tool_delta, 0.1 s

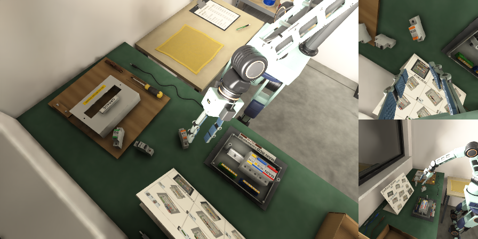R 104 558 196, -30 88 -38, 92 37 13, 58. Base. Camera 755, 5 91 42, 100 -6 0

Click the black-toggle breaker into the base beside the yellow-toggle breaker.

R514474508502501511500 B500500500
